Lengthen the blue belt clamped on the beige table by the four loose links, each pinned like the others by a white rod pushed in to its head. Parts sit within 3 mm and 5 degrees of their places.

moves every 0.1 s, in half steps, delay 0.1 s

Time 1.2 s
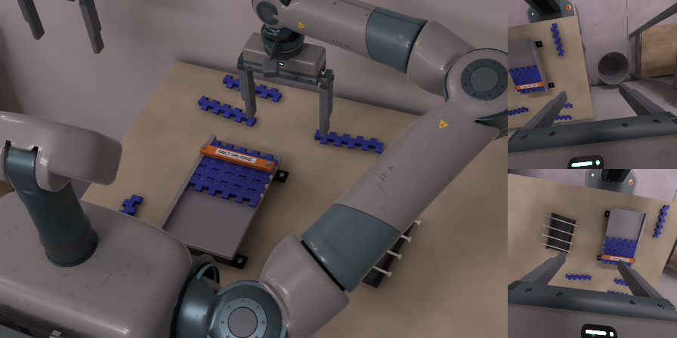C550 R498738475500600500408500539128e563673421 L392729530500600500408500539128e323652480

hold
hold
hold
hold
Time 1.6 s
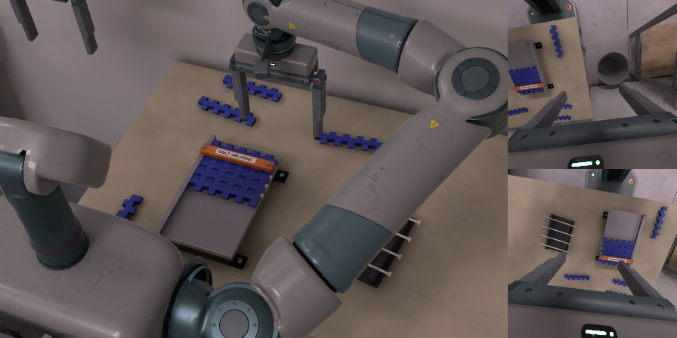C550 R497738475500600500408500539128e562673421 L391730530500600500408500539128e323652480

hold
hold
R507512508500510500460
R518530523500522500460
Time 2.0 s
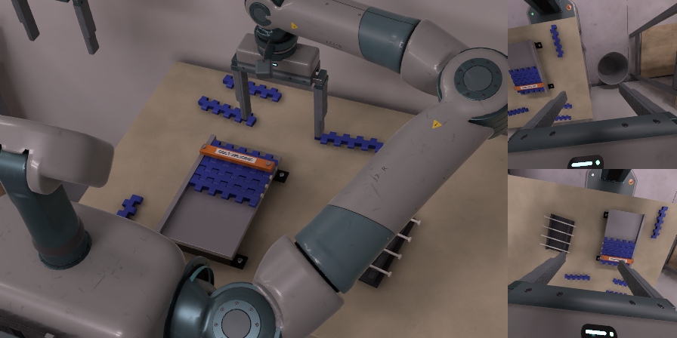C550 R497738475500600500408500540110e562673421 L391729530500600500408500539128e322652480

R537560548500544500460
R550582566500562500470
R562602583500578500500e502552527
R567612590502586499500e496556534
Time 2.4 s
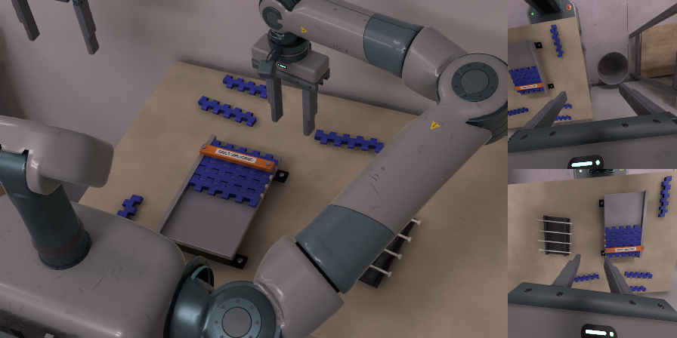C550 R504750485500600499426501567058e563680424 L391729530500600500408500539128e323652480

R568616593502588499500e492558538
R569618595504590498500
R571616594504590498500
R571616594504588498500
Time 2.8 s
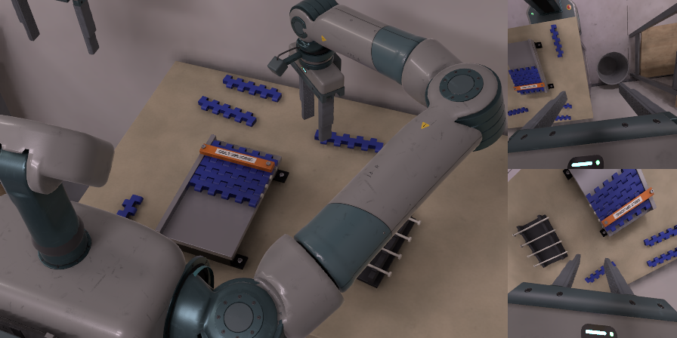C550 R516771502500600499470501595058e561690431 L391729530500600500408500539128e322652480

R569612591502586499500
R563606587504580498500
R551584568503566497500
R535558548503546497500
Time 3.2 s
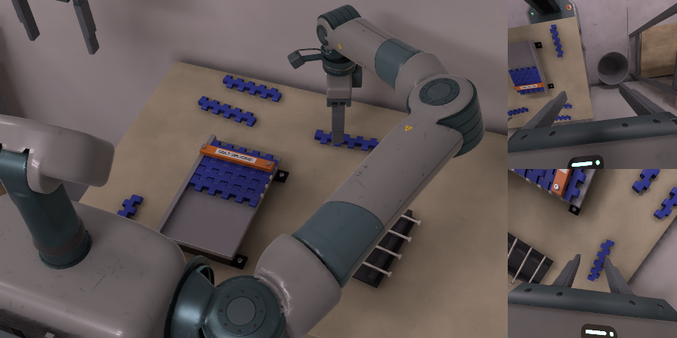C550 R527789517500600499517501598058e556703439 L391729530500600500408500539128e322652480

R519530525504526498500
hold
hold
hold
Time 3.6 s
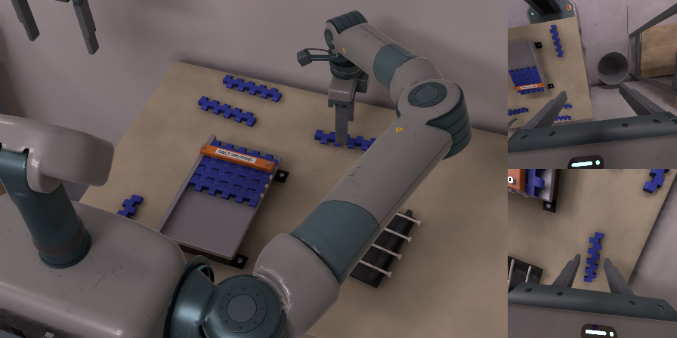C550 R530793520500600500529500596058e555705441 L391729530500600500408500539128e322652480

hold
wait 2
R501496497
hold
hold
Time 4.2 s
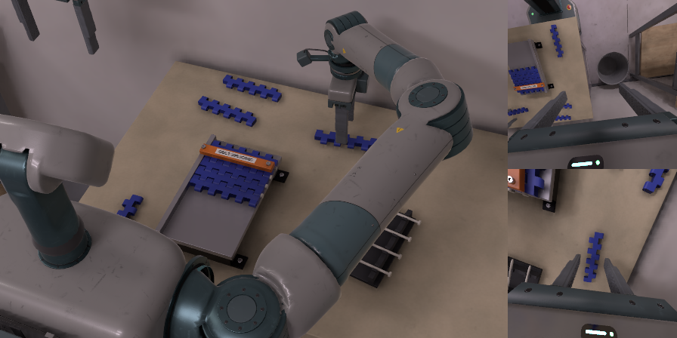C550 R530793520500600500528500596058e555705441 L391729530500600500408500539128e322652480

hold
R501518497 L501498497
R502538499
R502550499
R502544499
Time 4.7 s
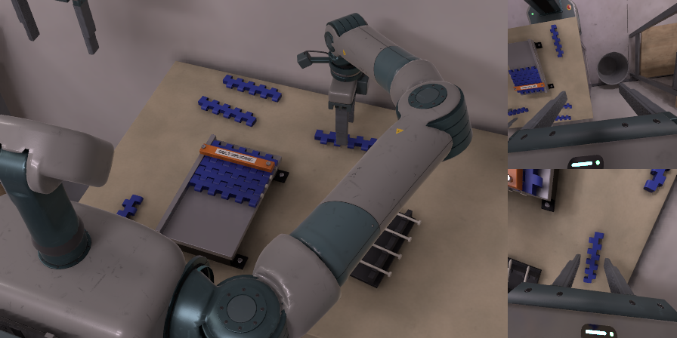C550 R530797520500600500529500596058e555708441 L391729530500600500408500539128e322652480

R499532498e491520510
R501520497500500500500e489510511
R499510498
hold
